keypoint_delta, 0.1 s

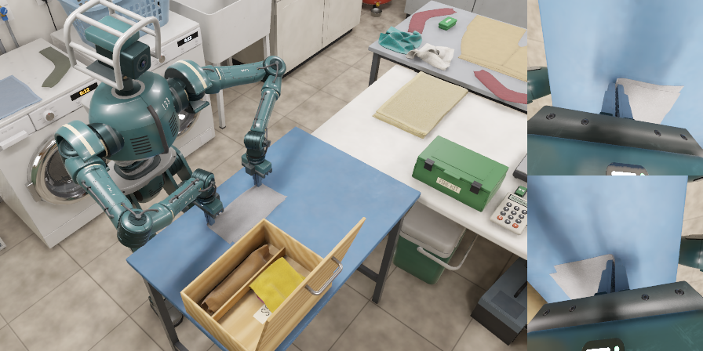R -232 1263 1016, 0 100 0, -73 0 68, 3. L -67 1264 1196, 1 100 -1, 75 -1 -67, 3. Base. Camera 2084, -3 72 70, 100 4 0

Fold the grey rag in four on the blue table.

R500500500504500497495500505 L499500500505500497496500505 B500500500
